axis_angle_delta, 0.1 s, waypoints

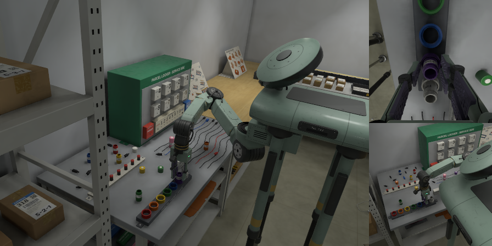R 481 159 59, 0 0 -100, 100 0 0, 38. Base. Camera -9 1142 857, 40 -81 -43, -88 -48 8

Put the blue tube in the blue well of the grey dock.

position: 0.0 0.0 2.5; rotation: 0.33 -0.57 0.75 0.3
base: 0.0 0.0 0.0
